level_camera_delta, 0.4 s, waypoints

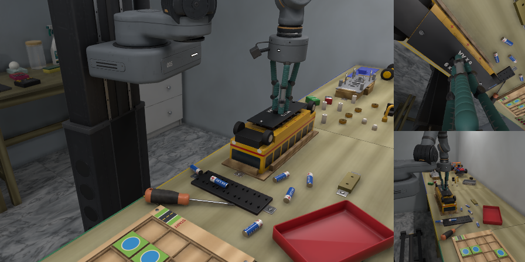R 238 329 861, -1 100 -1, 77 0 -64, 19. Base. Camera 461, 0 42 91, 100 0 0

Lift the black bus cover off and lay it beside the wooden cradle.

R504488498500500500481 B500500500
